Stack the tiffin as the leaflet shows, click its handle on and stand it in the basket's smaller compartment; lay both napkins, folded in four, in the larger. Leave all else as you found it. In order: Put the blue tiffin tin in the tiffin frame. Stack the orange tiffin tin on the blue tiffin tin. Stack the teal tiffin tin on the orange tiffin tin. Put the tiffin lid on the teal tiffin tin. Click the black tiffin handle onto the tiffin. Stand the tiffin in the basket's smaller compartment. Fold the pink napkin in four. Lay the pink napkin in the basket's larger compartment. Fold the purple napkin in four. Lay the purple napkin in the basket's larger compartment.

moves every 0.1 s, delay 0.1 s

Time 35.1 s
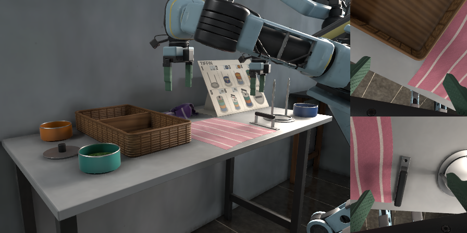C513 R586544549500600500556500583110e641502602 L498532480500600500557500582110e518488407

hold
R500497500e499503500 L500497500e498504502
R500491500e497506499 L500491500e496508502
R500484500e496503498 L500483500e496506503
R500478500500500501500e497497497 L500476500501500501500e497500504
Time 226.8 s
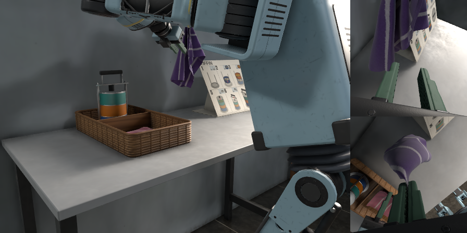C513 R514467571501600500600499509002e585438560 L503502549549557566580500440030e449467441

hold
hold
hold
hold
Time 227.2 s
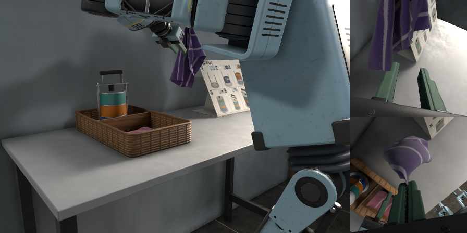C513 R514467571501600500600499509002e585438560 L503502549549557566580500440030e449467441

hold
hold
hold
hold
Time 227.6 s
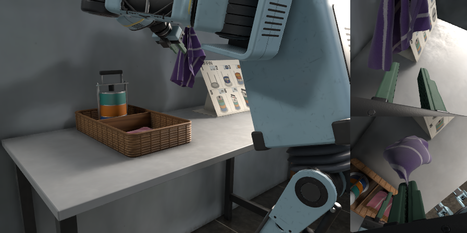C513 R514467571501600500600499509002e585438560 L503502549549557566580500440030e449467441

L504502505
L508505510
L512507515499500500500
L514508518
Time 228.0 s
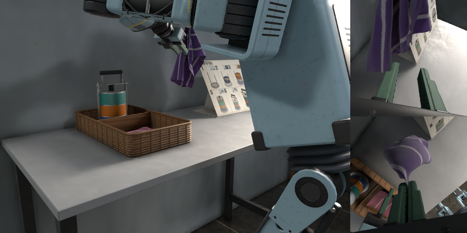C513 R514467571501600500600499509002e585438560 L505503552549557566580500440030e450467444

L514507519
L513506517e508497519
L511504515
L510503513
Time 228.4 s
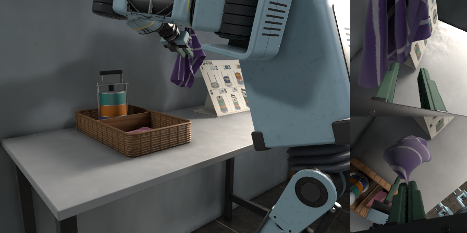C513 R514468571501600500600499509002e585438560 L511506560549558565580500440030e453467452

L509502510
L509501507
L509500505
L508499503
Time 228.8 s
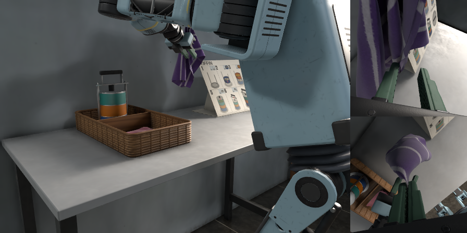C513 R514467571501600500600499509002e585438560 L516507564549558565580500440030e456467458

L507499503
L506500504
L503500504
hold
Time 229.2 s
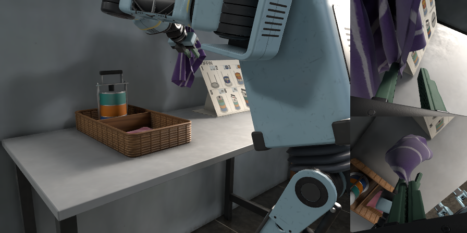C513 R514467571501600500600499509002e585438560 L518507565549558565580500440030e458466461

hold
L500500499500500500470
hold
L500500500
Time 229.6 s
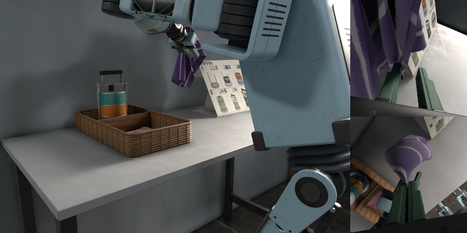C513 R514467571501600500600499509002e585438560 L518507565549558565580500440017e458466461

hold
hold
hold
hold
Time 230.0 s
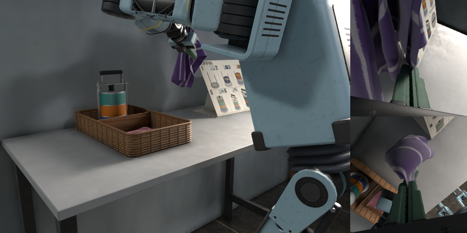C513 R514467571501600500600499509002e585438560 L518507565549558565580500440002e458466461

hold
hold
hold
hold
hold
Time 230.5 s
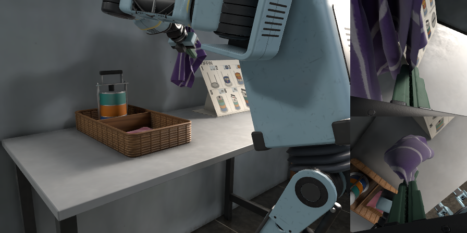C513 R514467571501600500600499509002e585438560 L518507565549558565580500440002e458466461

hold
hold
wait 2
R502500501500497500500 L497497496500499500500
R504501502500492500500 L492493492
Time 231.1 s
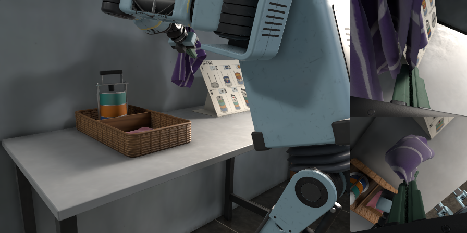C513 R514467571501600500600499509002e585438560 L518507565549558565580500440002e458466461

R507502503500486500500 L486487486499498501500e494488483
R510504504500481501500 L481481481498496501500e493484477
R511505504500479501500 L478474480498495501500e494480474
R511506504501478501500 L478471482497494502500
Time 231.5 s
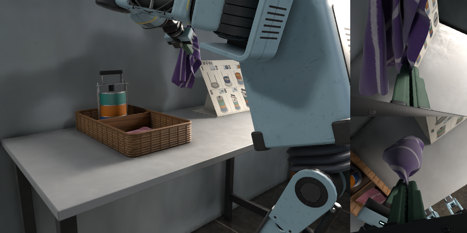C513 R517469572500600501595500532002e591439564 L512500559545559567583500444002e454459451

R509509503502479501500 L477469485495493503500
R509509502503480502534 L479467487494492503500
R508509501503482502500 L481468489494491503500
R505506500503486502500 L484472491494491503500
